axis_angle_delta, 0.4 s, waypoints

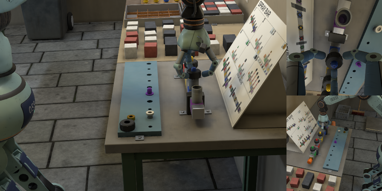R 591 -83 103, 0 0 -100, -94 35 0, 47, tips 0 -32 133, 27 16 132, -27 15 133. Base. Camera 447 -1407 647, -1 91 -41, 100 -1 -4

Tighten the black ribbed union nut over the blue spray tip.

position: 0.0 0.0 0.0; rotation: -0.05 -0.03 -1.00 2.3; gripper: 3.9; thumb: 0.0 0.4 0.0; index: -0.4 -0.2 0.1; middle: 0.4 -0.2 0.0
base: 0.0 0.0 0.0
